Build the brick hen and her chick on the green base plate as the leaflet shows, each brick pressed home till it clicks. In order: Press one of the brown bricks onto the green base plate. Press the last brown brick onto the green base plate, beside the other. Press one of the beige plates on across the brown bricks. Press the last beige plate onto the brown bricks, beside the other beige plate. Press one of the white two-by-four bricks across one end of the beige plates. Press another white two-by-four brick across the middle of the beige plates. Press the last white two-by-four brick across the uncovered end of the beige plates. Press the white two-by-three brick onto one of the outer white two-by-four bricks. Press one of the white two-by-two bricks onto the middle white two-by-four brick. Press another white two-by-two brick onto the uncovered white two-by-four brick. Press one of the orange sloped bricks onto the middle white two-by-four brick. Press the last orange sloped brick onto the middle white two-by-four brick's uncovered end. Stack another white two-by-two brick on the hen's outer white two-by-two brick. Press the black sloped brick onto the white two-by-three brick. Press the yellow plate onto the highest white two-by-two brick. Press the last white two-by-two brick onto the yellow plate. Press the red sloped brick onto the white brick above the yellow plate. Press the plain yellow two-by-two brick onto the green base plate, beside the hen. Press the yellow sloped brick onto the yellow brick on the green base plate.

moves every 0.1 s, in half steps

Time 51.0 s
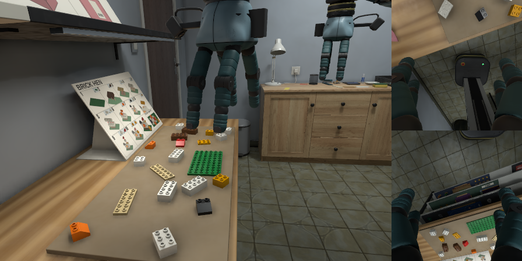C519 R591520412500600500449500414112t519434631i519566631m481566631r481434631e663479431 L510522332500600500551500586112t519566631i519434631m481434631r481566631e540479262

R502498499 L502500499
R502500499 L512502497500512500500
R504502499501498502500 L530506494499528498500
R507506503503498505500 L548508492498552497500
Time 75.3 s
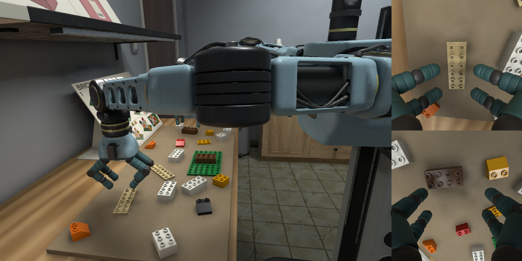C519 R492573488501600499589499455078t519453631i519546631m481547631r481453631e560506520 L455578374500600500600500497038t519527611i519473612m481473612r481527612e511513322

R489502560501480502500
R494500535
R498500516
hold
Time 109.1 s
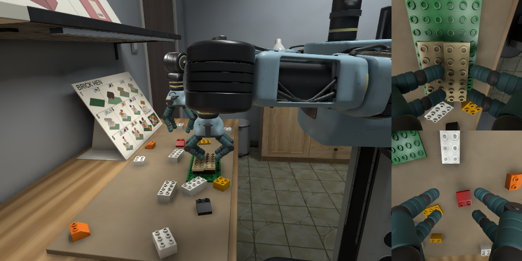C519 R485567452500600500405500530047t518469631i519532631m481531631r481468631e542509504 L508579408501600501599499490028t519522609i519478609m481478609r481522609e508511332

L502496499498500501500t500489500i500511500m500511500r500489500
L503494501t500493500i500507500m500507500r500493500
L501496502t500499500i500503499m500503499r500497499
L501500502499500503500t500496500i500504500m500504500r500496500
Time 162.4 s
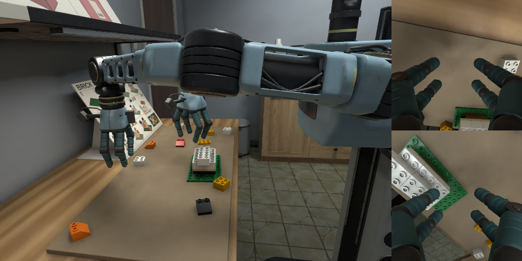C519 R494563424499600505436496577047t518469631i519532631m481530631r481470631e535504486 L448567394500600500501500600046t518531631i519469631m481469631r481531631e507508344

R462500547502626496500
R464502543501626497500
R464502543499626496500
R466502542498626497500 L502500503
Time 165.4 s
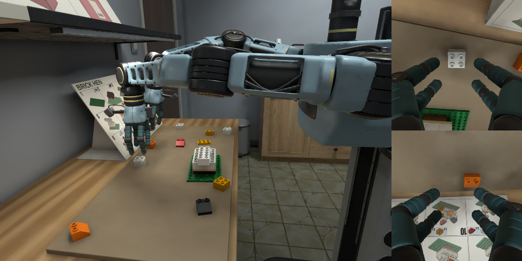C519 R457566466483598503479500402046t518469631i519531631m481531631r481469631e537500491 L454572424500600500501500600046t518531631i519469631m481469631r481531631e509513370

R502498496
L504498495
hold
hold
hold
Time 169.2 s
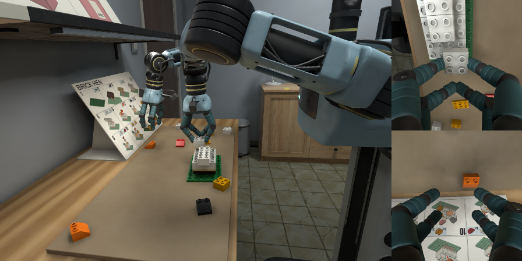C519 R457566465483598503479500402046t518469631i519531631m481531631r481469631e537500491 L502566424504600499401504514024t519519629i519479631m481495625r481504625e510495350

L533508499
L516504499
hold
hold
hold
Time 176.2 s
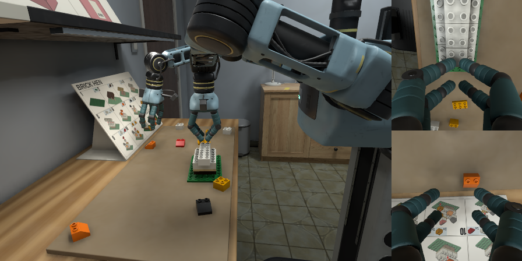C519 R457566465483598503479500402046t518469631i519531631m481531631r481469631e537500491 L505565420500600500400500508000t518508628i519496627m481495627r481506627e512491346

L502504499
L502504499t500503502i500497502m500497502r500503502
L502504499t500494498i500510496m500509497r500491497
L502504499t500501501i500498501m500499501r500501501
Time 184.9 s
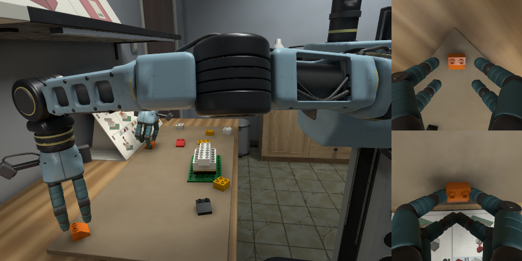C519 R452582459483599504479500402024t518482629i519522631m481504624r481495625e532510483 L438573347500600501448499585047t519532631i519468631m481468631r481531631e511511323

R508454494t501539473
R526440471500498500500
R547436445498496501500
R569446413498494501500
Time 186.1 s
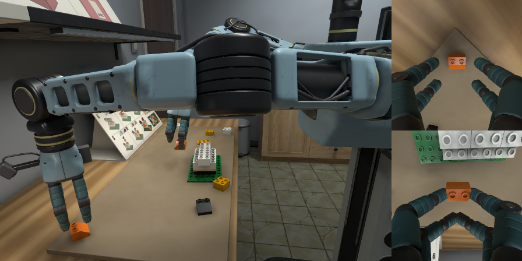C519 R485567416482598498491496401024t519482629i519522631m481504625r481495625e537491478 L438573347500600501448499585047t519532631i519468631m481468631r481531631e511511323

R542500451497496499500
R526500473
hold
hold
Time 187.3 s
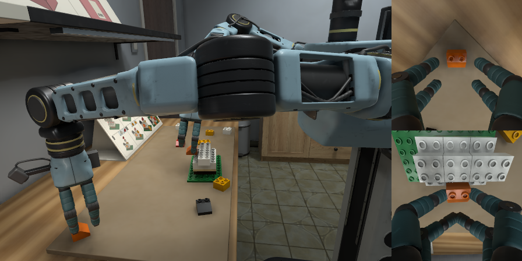C519 R493567409482598496495495400024t518482629i519522631m481504625r481495625e537489475 L441578349500600500448500585047t519532631i519468631m481468631r481531631e511512322

R508504502500498500500t501539475i500444445 L507534503
R504504502 L504520502
R503504501
R501504502 L503500501
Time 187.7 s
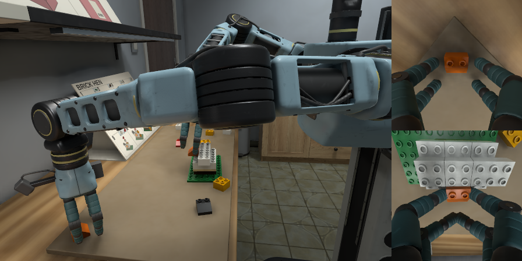C519 R493568409483598496495495400024t519482629i519522631m481504625r481495625e537489476 L441583349501600500448500585047t519532631i519468631m481468631r481531631e511514322

R501506502
R502510503
R504516502
R503518501499500503500
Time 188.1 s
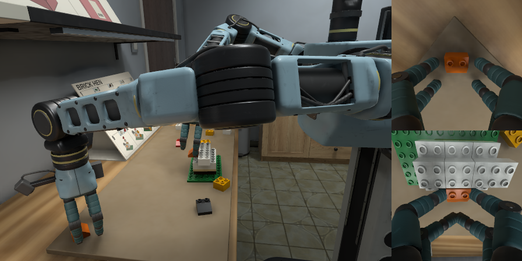C519 R493570409483598495495495400024t519482629i519522631m481504625r481495625e537490476 L441583349500600500448500585047t519532631i519468631m481468631r481531631e511514322

R503518501
hold
Rt500540472i500444447
hold
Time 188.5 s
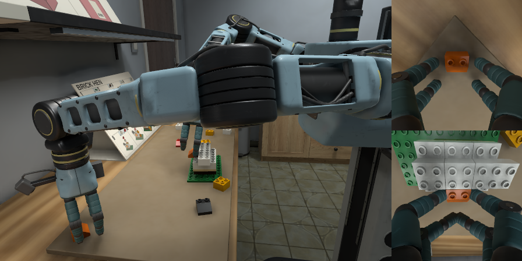C519 R493570409482598495495494400024t519482629i519522631m481504625r481495625e537490476 L441583349500600500448500585047t519532631i519468631m481468631r481531631e511514322

R503516501501500502500
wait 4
L500498500
hold
hold
L500500500
hold
hold
hold
R503508501500500500500t500523489i500463480m500478484r500522484 Lt500488500i500512500m500512500r500488500
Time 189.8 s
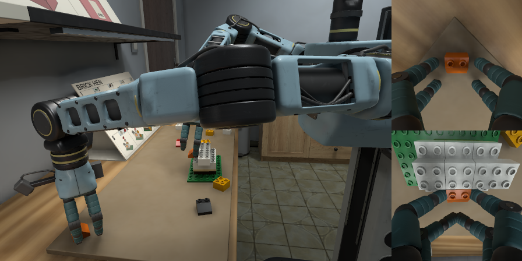C519 R493570409482598495495494400024t519483629i519522631m481504625r481495625e537490476 L441583349500600500448500585047t519532631i519468631m481468631r481531631e511514322

R503502501t500500499i500499500m500501500r500501500
R503500501t500498500i500502500m500502500r500498500 Lt500488500i500512500m500512500r500488500
R503494501t500496500i500504500m500504500r500496500 L503494501t500497500i500503500m500503500r500497500
R504476502t500490501i500509500m500515503r500485503 L505476504t499483493i500527488m500524489r500475489
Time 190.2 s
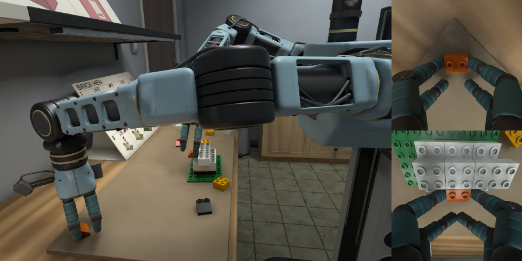C519 R493570409482598495495494400030t519479629i519525631m481507625r481493625e537490476 L441583349500600500448500585029t519521632i519477632m481480631r481520631e511514322

R507458510500498500500t500487501i500510499m500518504r500482504 L512454507t499468482i500548467m500543470r500456469
R522458541502490499500t500491502i500505500m500518505r500482505 L533436524500504500500t500459471i500555448m500549452r500451451
R538470575502478496500t500497501i500501500m500513503r500487503 L559430542500510500500t500461472m500537463r500464462
R552486607502462496500i500498500m500508502r500492502 L586432565499516498500t500460472i500556446m500538463r500463462e525454469
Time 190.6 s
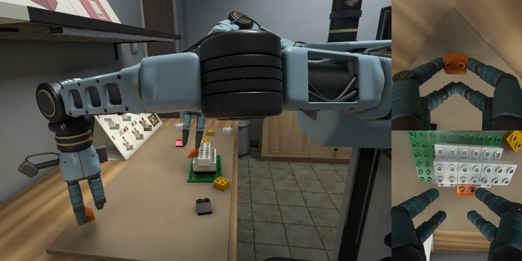C519 R496563415483598495501495400048t519468631i519533631m481525630r481474630e540486483 L445574352500600500450500587024t519518629i519478631m481495624r481504625e513509318

R561496628503448493500m500505501r500495501 L605438579497522499500
R565504637506436491500 L617446585496526498500
R566510639508426490500m500502500 L623452587498530497500
R568514638509420489500 L624460588498532497500
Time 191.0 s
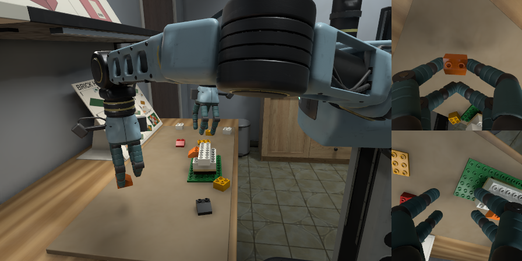C519 R506563437489599492535496407046t519469631i519531631m481530631r481470631e551489505 L464563367500600498463502593024t518518629i519478631m481495625r481504625e518502313

R568518638511418491500m500501500r500499500 L626466589498532497500
R568520638512418492500e595540588 L628472590498534497500
R568522638513420494500 L629478592498534497500
R566522631511428495500 L629486592498534497500
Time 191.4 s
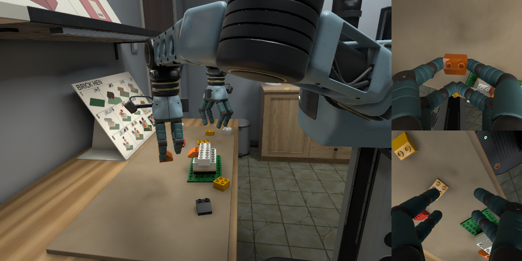C519 R518566462496600494575499434046t519469631i519531631m481531631r481469631e568497522 L485558382499600496483504598024t518518629i519478631m481496625r481504625e518498315

R563522624511436495500 L628494590498532497500e483472554
R555522608509448496500 L624506588498528497500
R548522590508460497500 L616516584498524497500
R537518569506474498500 L600530570501520497500
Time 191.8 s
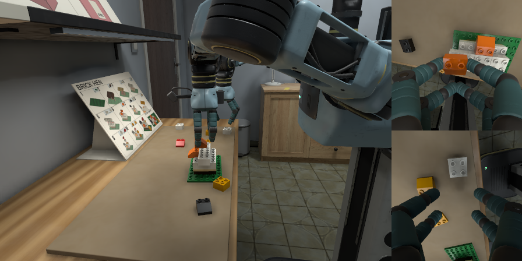C519 R527570481499600498593500463046t519469631i519531631m481531631r481469631e586507531 L506558398499600494500506600024t518518629i519478631m481496625r481504625e515493326

R527514552506484498500 L581540557501516497500t501461474m500537462
R516508531504492499500 L559544538501510497500
L538542525501506497500
L519528511
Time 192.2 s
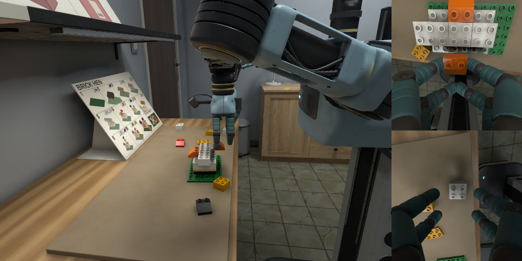C519 R531572489500600500595500470046t519469631i519531631m481531631r481469631e593512533 L518565407500600493508507599024t519518629i519478631m481496625r481504625e512494336

L509514503
hold
hold
Li499556445r500462461
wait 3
R501498497 L502500496
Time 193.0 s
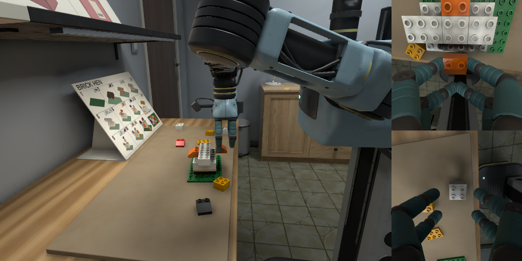C519 R531572489500600500595500470046t519469631i519531631m481531631r481469631e593512533 L519567407500600494508506599024t519518629i519478631m481496625r481504625e511495336

hold
hold
L501498497
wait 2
R498510487 L492500498
R496522476500502500500 L484502498
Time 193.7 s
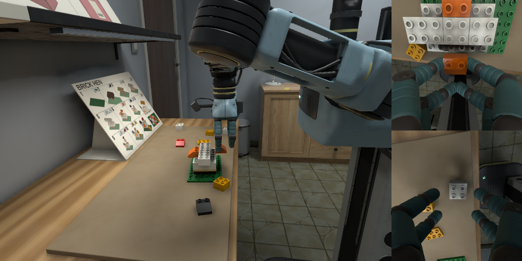C519 R530573488500600500595500470046t519469631i519531631m481531631r481469631e592511533 L518567407500600494508506599024t519518629i519478631m481496625r481504625e511495336

R498536475 L480506499501502502500
R498544482500504500500 L483508499
R501544490 L490506499
R501536494e487514499 L496504501498500501500
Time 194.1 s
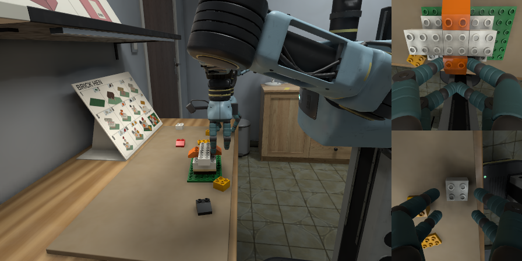C519 R530581485500600500595500468046t519469631i519531631m481531631r481469631e588511532 L515568407500600494509506599024t519518629i519478631m481496625r481504625e511496336

R503522498 Lt500461475i499556444
L502504499
L501506497
L501508497
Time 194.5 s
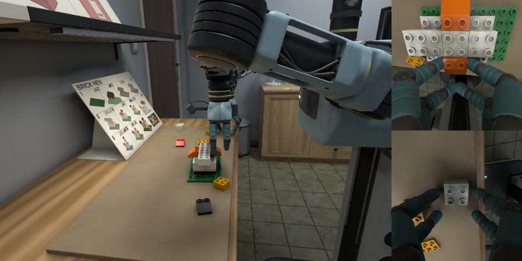C519 R530583485500600500595500468046t519469631i519531631m481531631r481469631e588513532 L515569407499600494509507599024t519518629i519478631m481496625r481504625e511496337

R501498497 L501510497502500499500
L501516497
L501516497501500497500
L501518497
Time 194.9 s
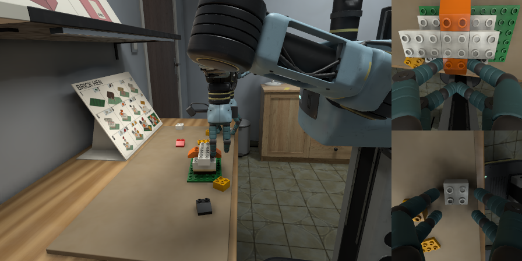C519 R530583485500600500595500468046t519469631i519531631m481531631r481469631e588513532 L515570407500600494509506599024t519518629i519478631m481496625r481504625e510497336

hold
Lt499460472i500556446
hold
hold
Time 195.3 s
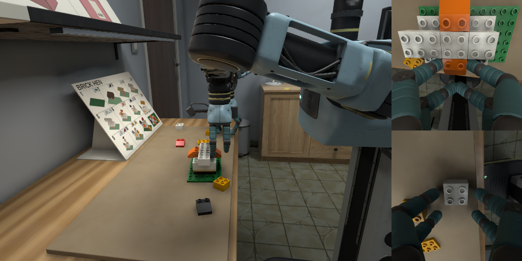C519 R530583485500600500595500468046t519469631i519531631m481531631r481469631e588513532 L515571408499600494509506599024t518517629i519477631m481496625r481504625e510497337

hold
hold
R498498497
hold
hold
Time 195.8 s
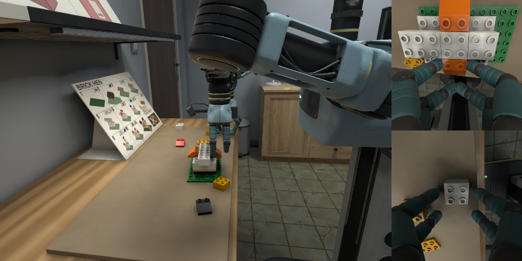C519 R530583485500600500595500468046t519469631i519531631m481531631r481469631e587512532 L515571408499600494508506599024t518517629i519477631m481496625r481504625e510497337

hold
Rt500505500i500494500m500494500r500506500 L501508497t501469482i500550464m500531473r500468473
Rt500511500i500488500m500488500r500512500 L501502497500502500500t500488496i500521493m500512493r500487493
Rt500511500i500488500r500512500 L501500497t500501500i500499500m500499500r500501500
R501494497t500511500i500488500m500488500r500512500 L499496498t500503500i500497500m500497500r500503500
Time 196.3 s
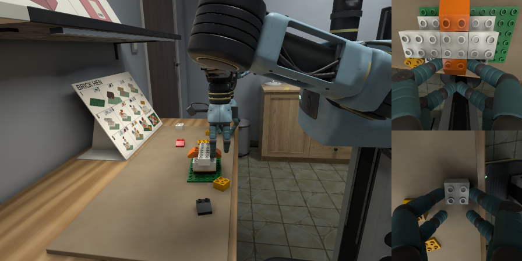C519 R530583485500600500595500468029t519478631i519523631m481521631r481479631e587513532 L515571408499600494509507599028t518519629i519475631m481494626r481506626e510497337

R501478497t500507498i500487496m500488496r500512496 L501478497501500497500t500504500i500495500m500496500r500504500e505486497
R500456493t500523489i500463479m500466481r500534481 L499460491501502497500t500512501i500490499m500483503r500517503
R493436471500498500500t500536476i500447456m500454460r500546460 L494452466502516499500t500513501i500490499m500480504r500520504
R485428445500496500500t500540472i500446449m500459459r500541459 L485458433502536499500t500508501i500496499m500482504r500519504
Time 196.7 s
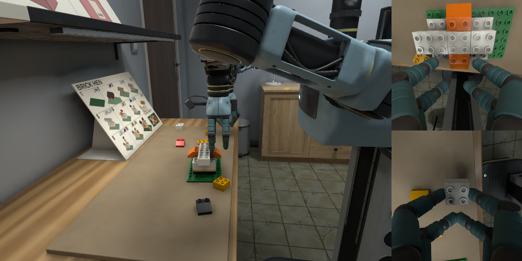C519 R529575482500600500595500468024t519481629i519521631m481505625r481495625e587511532 L514564405499600494514506599048t518531630i519466631m481479628r481521629e512494334

R472430411501492497500t500541471i500445447m500462461r500538461 L472472401504566499500t500502501i500501500m500488503r500512503
R461438387501490497500t500540473i500445446 L466484381503590498500m500493502
R456450369498488497500e379436434 L466498376503608498500r500504501
R454460362498486497500e379442420 L468506380503612498500e562546387
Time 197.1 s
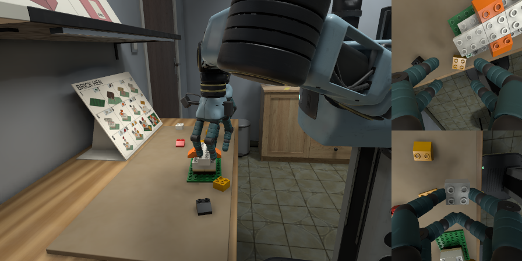C519 R522565463501600500597499474024t519481629i519521631m481504625r481495625e570501525 L508562385498600498563503577046t518531631i519468631m481470631r481530631e519499313

R456470361498486497500e383452407 L471516387501610497500e565546399
R455478360496486498500e389468398 L471524395501602497500e564544416
R453486358496486498500e399480392 L475534408501586497500
R452490359496486498500 L478540423499566498500
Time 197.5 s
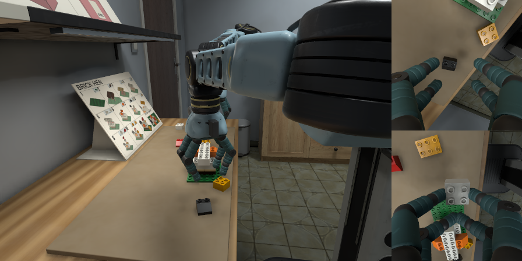C519 R514561438504600500598496483024t519481629i519521631m481504625r481495625e550493507 L503566367499600501596500529046t518531631i519469631m481470631r481531631e530507297

R453496365497486499500 L486540447499546498500
R457500375497488499500 L491536465497528499500
R463506390497492499500 L497522485500514500500
R470510407498494501500 L501510494
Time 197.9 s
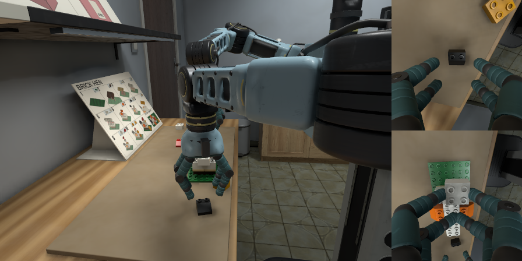C519 R507561416506600500599494489024t519481629i519521631m481504625r481495625e538494486 L501572361500600500599500513046t518531631i519469631m481470631r481531631e535512293

R475512430498496501500
R483510449 L503500501498500501500
R488508472
L502498503
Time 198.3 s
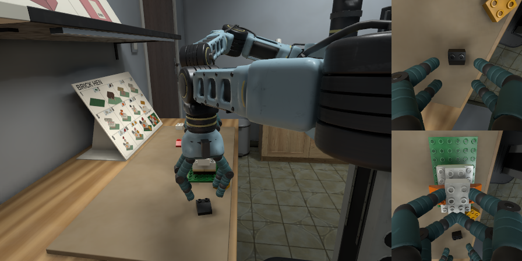C519 R504562407506600500599494491024t519481629i519521631m481504625r481495625e534496476 L501572361500600500599500512046t518531631i519469631m481470631r481531631e535512293

L502498503
hold
hold
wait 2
R503500505
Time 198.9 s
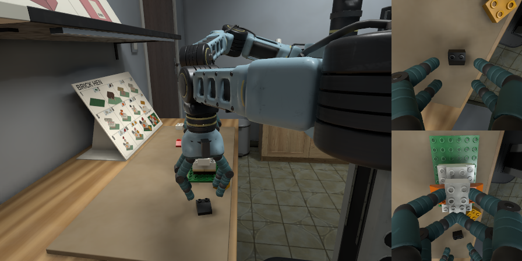C519 R503563407505600500599495491024t519481629i519521631m481504625r481495625e534496476 L501572361500600500599500512046t518531631i519469631m481470631r481531631e535512293

R504500507 L503498505
hold
hold
hold
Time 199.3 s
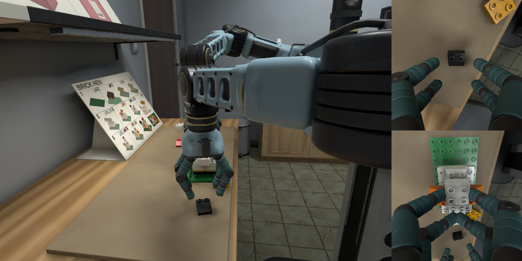C519 R503563408505600500599495491024t519481629i519521631m481504625r481495625e534496476 L501572361500600500599500512046t518531631i519469631m481470631r481531631e535512293

hold
R505502511500498500500 L502510489
R507504522500496500500 L504522481
R507506522 L506536479500498500500
R505506511 L506544487
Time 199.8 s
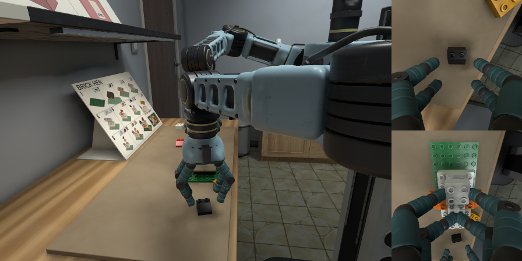C519 R504563410505600500600495492024t519481629i519521631m481504625r481495625e535496479 L502576359500600500599500513046t518531631i519469631m481470631r481531631e537513291

R502504503 L503544493
R501504502 L503538498
R501504502 L503522501
R504506502
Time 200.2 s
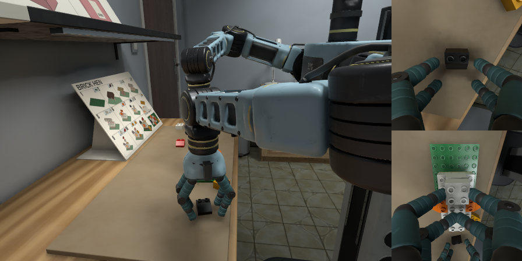C519 R504564411506600500600495493024t519481629i519521631m481504625r481495625e535497479 L502583358500600500599500513046t518531631i519469631m481470631r481531631e537515291

R504512502t499540474i500445445
R503516501497500499500
R503520501
R503522501496500501500
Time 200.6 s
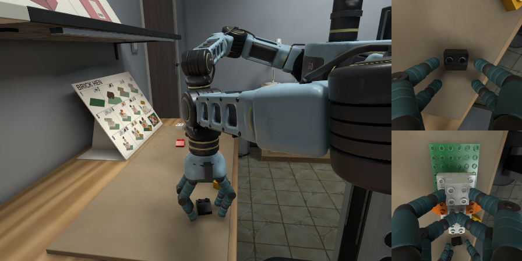C519 R504566411506600499600494492024t518481629i519521631m481504625r481495625e534498479 L502583358500600500599500513046t518531631i519469631m481470631r481531631e537515291

R503520501
R503520501t501540473i500445447
hold
hold
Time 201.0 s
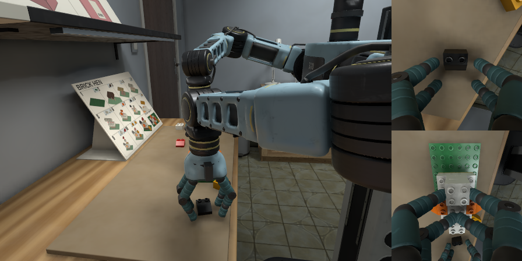C519 R504566411505600499600495492024t519481629i519521631m481504625r481495625e534498479 L502583358500600500599500513046t518531631i519469631m481470631r481531631e537515291

hold
hold
L498498501
hold
hold
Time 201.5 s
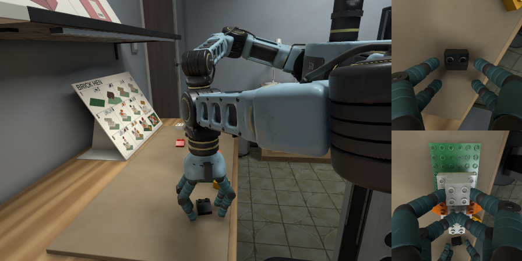C519 R504566411505600499600495493024t519482629i519521631m481504625r481495625e534498479 L502583358500600500599500513046t518531631i519469631m481470631r481531631e537515291

hold
R503510501499500498500t500532482i500451464m500469473r500532473 Lt501494500i500506500m500506500r500494500
R503502501500500500500t500512496i500480493m500488493r500513493 Lt501488500i500512500m500512500r500488500
R503500501500500500500t500499500i500501500m500501500r500499500 Lt500488500i500512500m500512500r500488500
R503494501t500497500i500503500m500503500r500497500 L502494503t500489500i500512500m500512500r500488500
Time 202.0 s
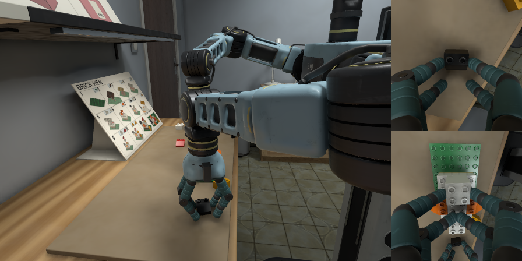C519 R504566411506600500600494493028t519480629i519524631m481506626r481494626e534498479 L501583358500600500599500513028t519521631i519477631m481480631r481521631e537515291

R504476502t500495500i500504500m500504500r500495500 L504480509t500492497i500512496m500512496r500488496
R503458512498504501500t500489501i500508499m500516503r500484503 L503464519500492500500t500476488i500537480m500533481r500466481
R503454544500518500500t500489502i500507500m500519505r500482505 L504456538500464500500t500463475i500553456m500545460r500454459
R499462582501540502500t500495502i500504500m500518505r500483504 L504456553500432500500t500461473i500554450m500540460r500459459e462468533
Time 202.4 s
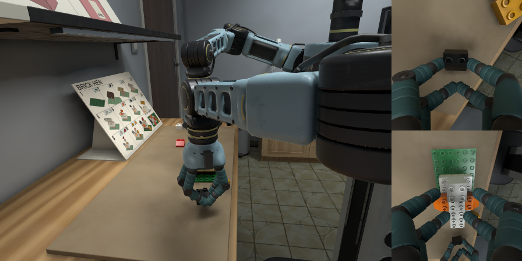C519 R504560415505600499599495487045t519469630i519530631m481520629r481480629e536495481 L502577362500600500597500525024t519518630i519478631m481495625r481505625e535514293

R498480619501570502500m500512503r500489503e545476590 L504458564498402501500t500459471i500556446m500538461r500462460
R497496639501594504500i500499500r500493501e558478601 L504462564499386503500t500460473m500538462r500462461
R500512644502612503500 L507464560499376503500
R499524640502618503500m500502500 L506468556499374503500
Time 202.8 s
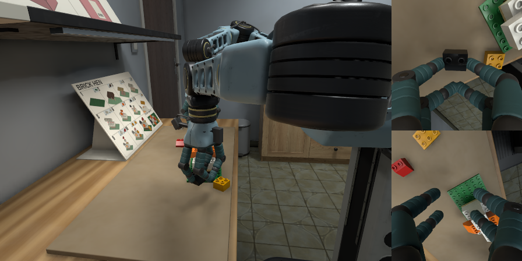C519 R503559438502600498577497436044t519470631i519530631m481529631r481471631e545491498 L502570373499600499559502580024t519518629i519478631m481496625r481505625e527507300

R501540631504616502500 L504470553498372501500
R500554623506610501500 L503472551497374499500
R500564601504590499500 L503474551497374499500e469470552
R501568577504570499500 L503476551497374499500e474466551
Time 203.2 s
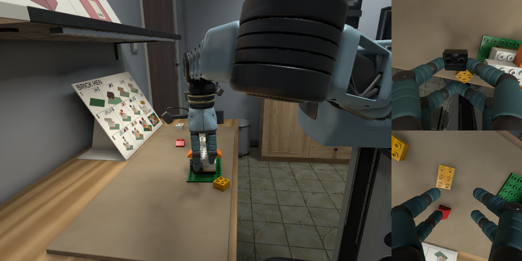C519 R502569458500600499524499403044t519470631i519530631m481530631r481471631e554494511 L502565382501600497487503599024t519518629i519478631m481496625r481505625e521503309

R501562548503546501500 L504476553498372501500
R502550528503528501500 L505478554499374498500
R502530513 L504482557499378498500
R501514504500506500500 L504486560499384498500
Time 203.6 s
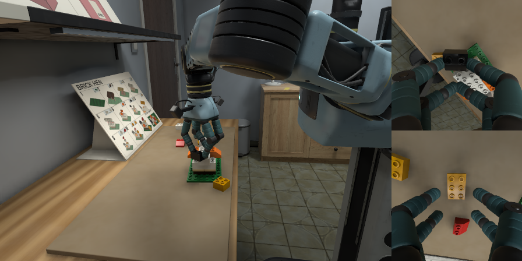C519 R502577463500600500507500400044t519470631i519530631m481530631r481471631e555497513 L503562392504600497422505563024t519518629i519478631m481496625r481505625e517498318

L503490558499396498500
L503496555500412500500e487480549
L503502548500434500500
L503508541500452500500
